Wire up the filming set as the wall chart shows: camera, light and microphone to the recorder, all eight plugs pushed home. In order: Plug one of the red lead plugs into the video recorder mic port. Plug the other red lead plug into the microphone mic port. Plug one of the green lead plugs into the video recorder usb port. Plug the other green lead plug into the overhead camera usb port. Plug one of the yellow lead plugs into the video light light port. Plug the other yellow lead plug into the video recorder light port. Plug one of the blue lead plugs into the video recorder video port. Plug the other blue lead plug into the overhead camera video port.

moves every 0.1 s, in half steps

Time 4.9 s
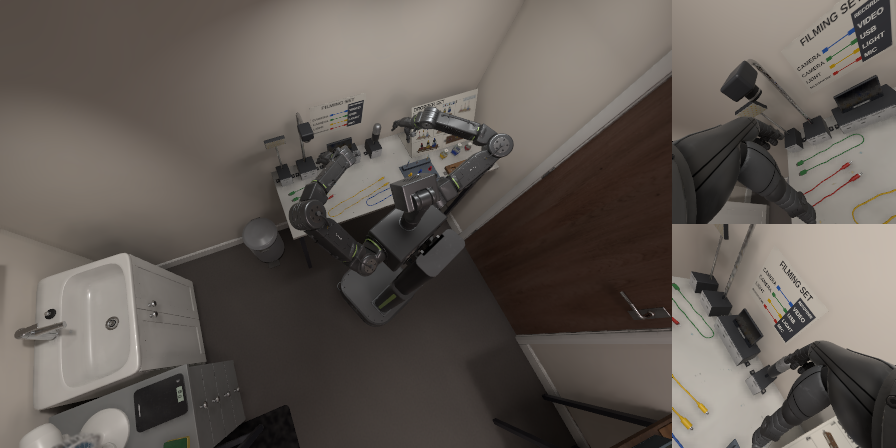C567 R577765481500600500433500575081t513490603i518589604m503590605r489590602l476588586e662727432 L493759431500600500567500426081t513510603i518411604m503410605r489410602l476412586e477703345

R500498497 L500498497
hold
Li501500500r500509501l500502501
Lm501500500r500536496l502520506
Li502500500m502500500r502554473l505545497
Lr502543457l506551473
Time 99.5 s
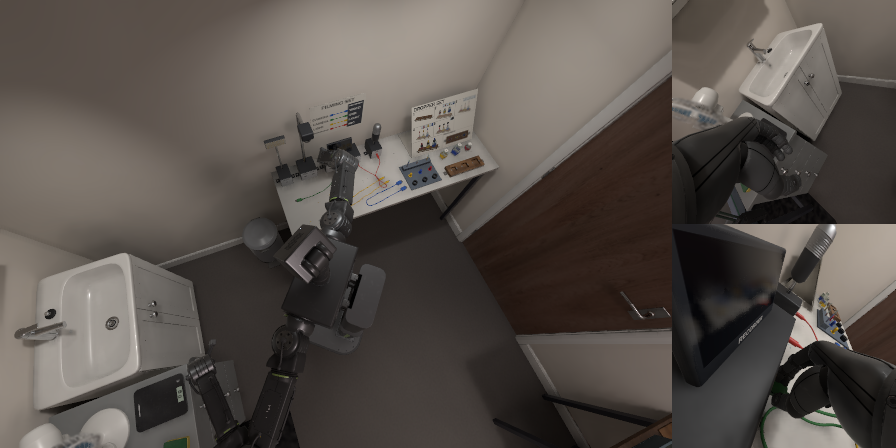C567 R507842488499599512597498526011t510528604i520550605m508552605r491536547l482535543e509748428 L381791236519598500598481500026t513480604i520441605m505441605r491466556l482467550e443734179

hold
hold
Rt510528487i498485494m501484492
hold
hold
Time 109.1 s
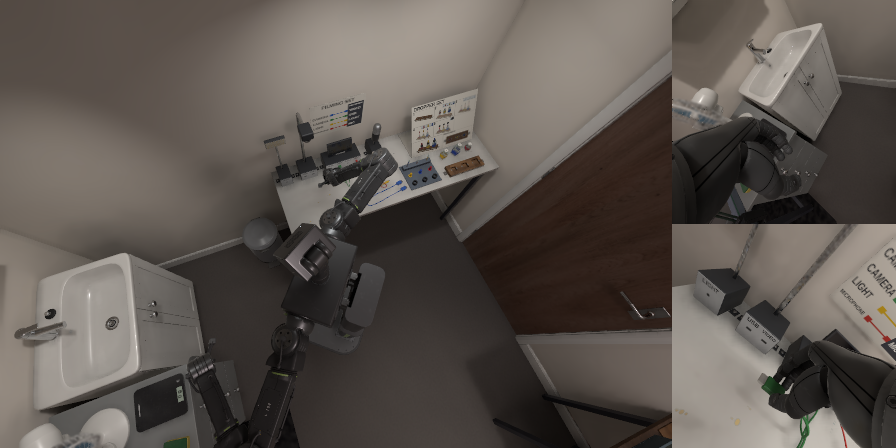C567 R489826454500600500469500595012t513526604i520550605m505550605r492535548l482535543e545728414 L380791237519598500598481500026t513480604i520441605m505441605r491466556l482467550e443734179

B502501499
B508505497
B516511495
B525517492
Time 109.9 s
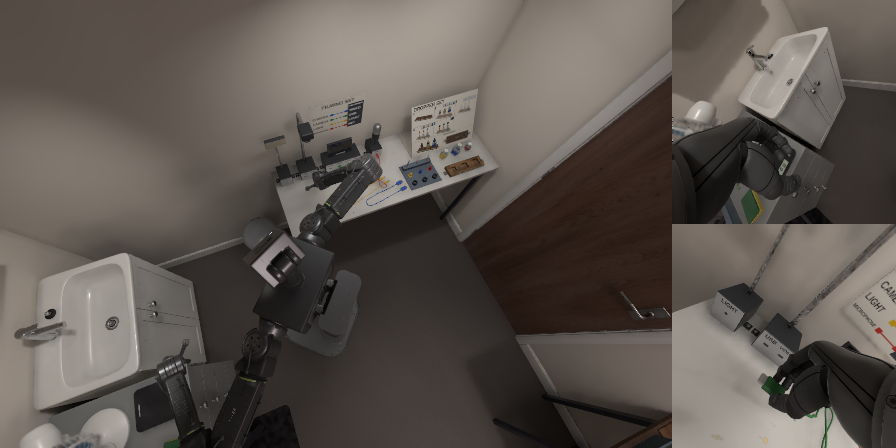C567 R473826449499600500473500596012t513526604i520550605m505550605r492535548l482535543e527728406 L354790237519598499598481496026t513480604i520441605m505441605r491466556l482467550e414734176

B554534482
B555536481
B556536481
B555535482
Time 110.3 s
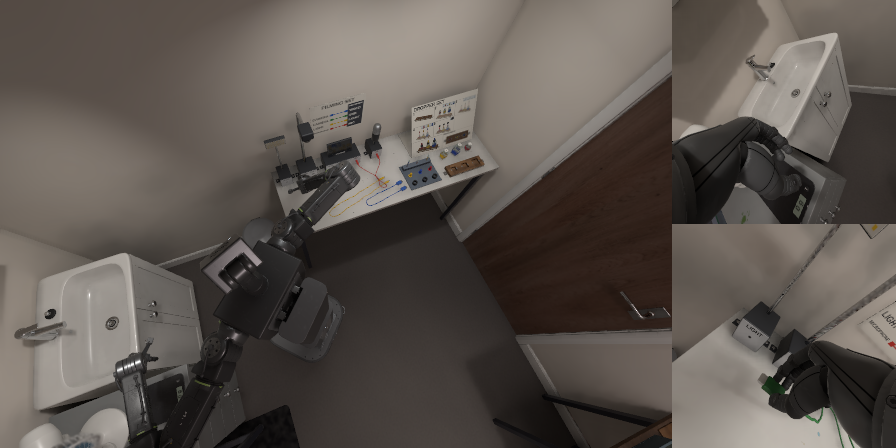C567 R453826444500600500479500598012t513526604i520550605m505550605r492535548l482535543e505728398 L323790240519598498598481490026t513480604i520441605m505441605r491466556l482467550e379734175

B553534482
R503500500 B549532483
B544529485
B538525488
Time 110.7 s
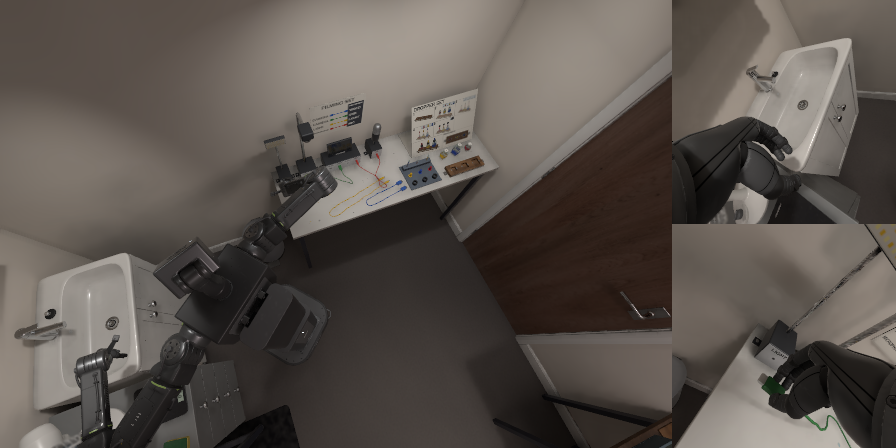C567 R435826440500600500484500599012t513526604i520550605m505550605r492535548l482535543e485728391 L294791243520598497597480485026t513480604i520441605m505441605r491466556l482467550e348734176

B531520490
Rt501522492m500490496r500501499 B523514492
B514509495
hold
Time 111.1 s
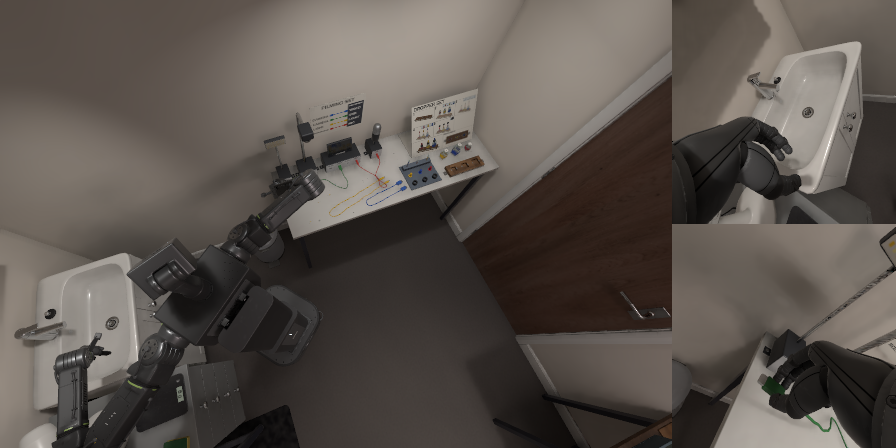C567 R426826439500600500486500599012t512526604i520550605m506551606r492535547l482535543e475728389 L280791245520598497596480483026t513480604i520441605m505441605r491466556l482467550e333734177

hold
hold
Rm498488495r500501500
hold
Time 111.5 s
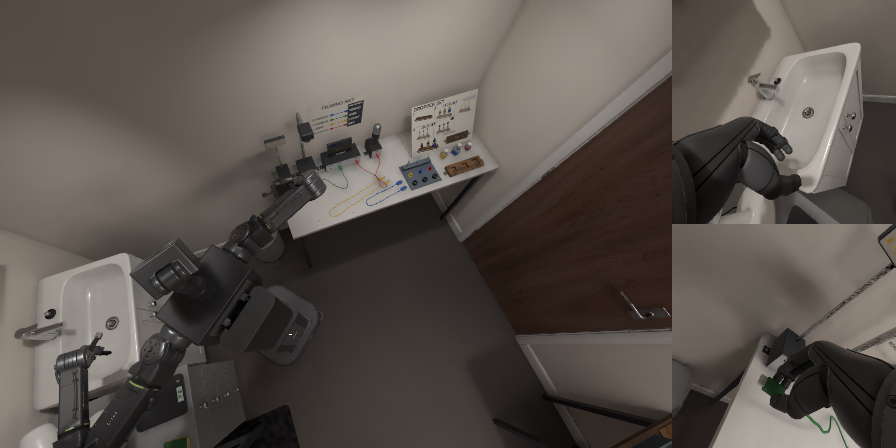C567 R427826439499600500486500599011t511526604i520550605m506551606r492536547l482535543e475728389 L282790245519598497597481483026t513480604i520441605m505441605r491466556l482467550e333734177

hold
hold
hold
Rt504522492
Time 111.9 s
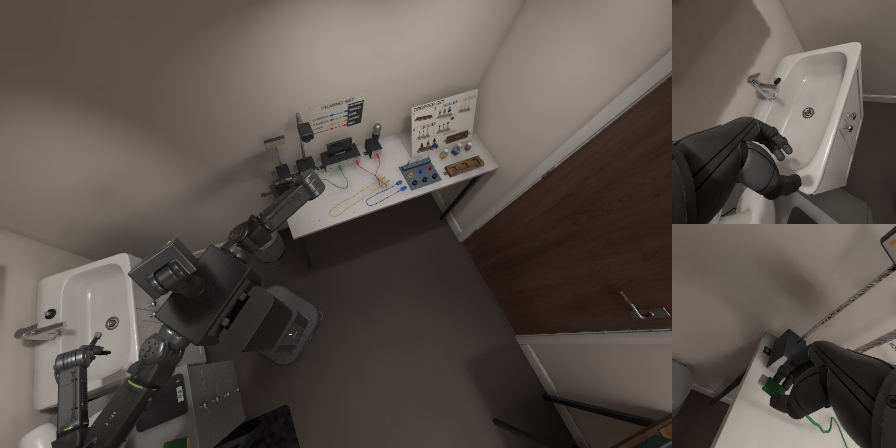C567 R426826439500600500486500599011t511526604i520550605m504550606r492536547l482535543e475728389 L281791245519598497597480483026t513480604i520441605m505441605r491466556l482467550e333734177

hold
hold
hold
R513500500500512500500
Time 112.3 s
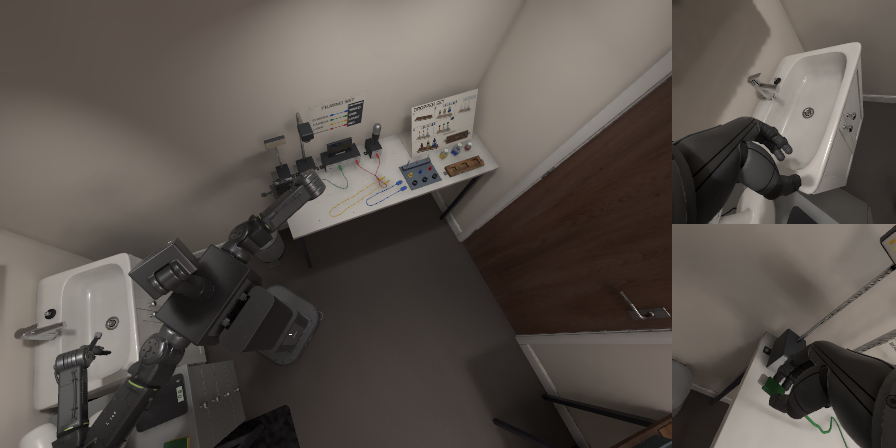C567 R427826439500600500486500599012t512526604i520550605m504550606r492536547l482535543e475728389 L281791245519598497597481483026t513480604i520441605m505441605r491466556l482467550e333734177

R527500502500524500500
R543502505500540500500
R553502509500550500500
R563502510500560500500
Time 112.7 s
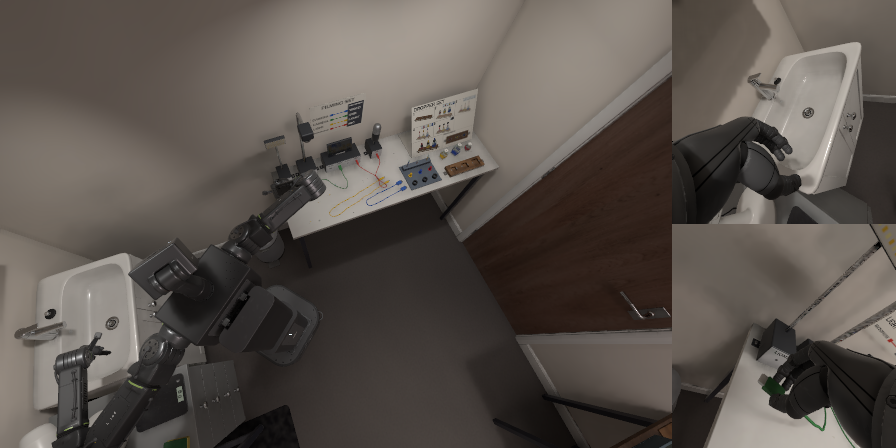C567 R431826440499600500501500600012t512526604i520550605m504550606r492536547l482535543e476728388 L281790245519598497597481483026t513480604i520441605m505441605r491466556l482467550e333734177

R570502511500568500500
R576504510500572500500
R577504511500576497500
R577504511500576497500
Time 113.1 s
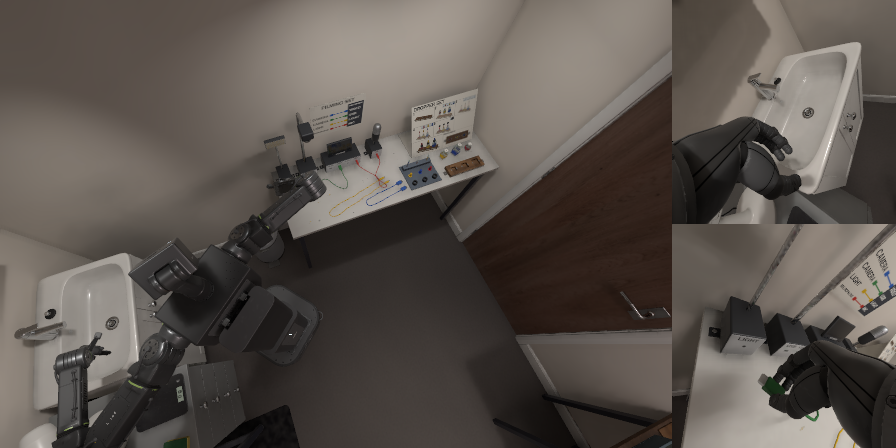C567 R444827442499600500542500591011t512526604i520550605m504550606r492536547l482535543e476729388 L281790245519598497597481483026t513480604i520441605m505441605r491466556l482467550e333734177

R577504511500576497500
R576502510500572500500
R572502509500570500500e495512506
R566502509500564500500e495514506 Le498500499
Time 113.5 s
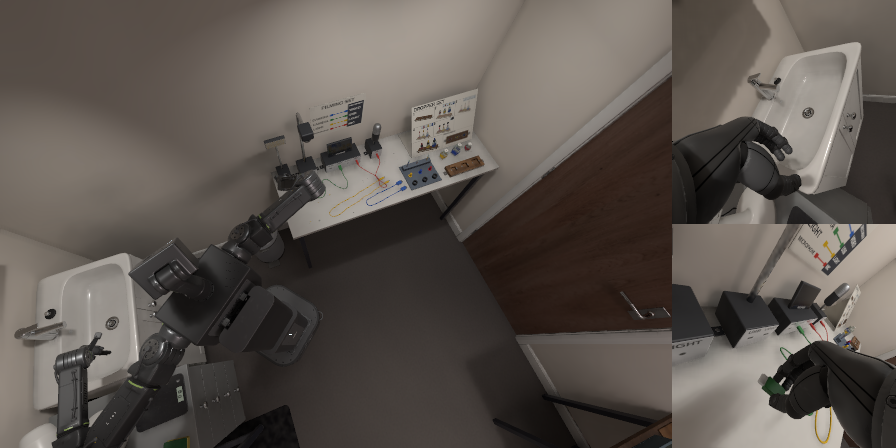C567 R456828444499600500575500566011t512526604i520550605m504550606r492536547l482535543e475730389 L281791245519598497597481483026t513480604i520441605m505441605r491466556l482467550e333734177

R560504510498558499500e492514509
R553506509500552497500e490514512 Le500496497
R544514507500544497500
R529528504501530498500
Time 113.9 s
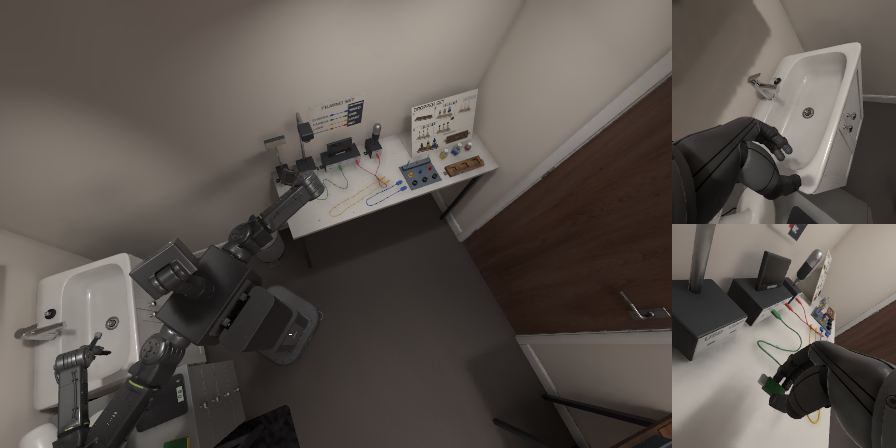C567 R465829446500600500591500541011t512526604i520550605m504550606r492536547l482535543e474733391 L281790245519598497597481483026t513480604i520441605m505441605r491466556l482467550e333734177

R517540502500516500500i497489495m501489494
R507534501
hold
R501506498
